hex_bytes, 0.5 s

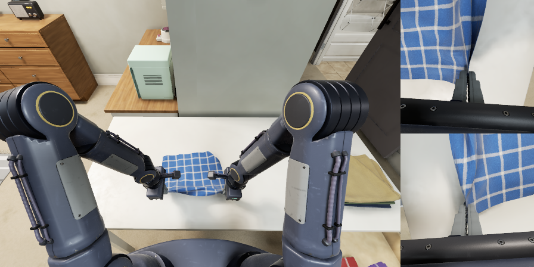R 104 717 316, -14 98 12, 0 -12 99, 2. L -145 718 318, 14 98 12, -1 12 -99, 2. Base. Head 0 49. Camera 1578, 0 75 66, 100 0 0

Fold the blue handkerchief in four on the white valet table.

7D55F390C6FA7EB7DDFFF7DDA129038FA7FE81FFFF800800800800800
